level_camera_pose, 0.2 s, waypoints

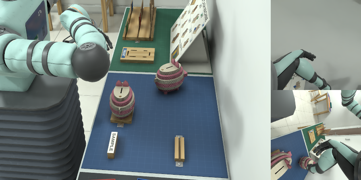R -109 615 1030, 53 85 -7, 2 7 100, 39, tips 12 14 104, 18 65 105, 4 66 105. L 55 360 1289, 22 44 -87, -97 17 -16, 81, tips 13 10 103, 18 -89 104, 3 -89 105. Base. Camera 877, -1 61 79, 100 2 0
R473654508553585493502507600039t500500500i500500500m500500500 L514590572522544413403517484081t500500500i500500500m500500500 B500500500

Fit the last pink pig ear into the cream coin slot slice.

R470654510552585493502507600039 L514590572522544413403516484081
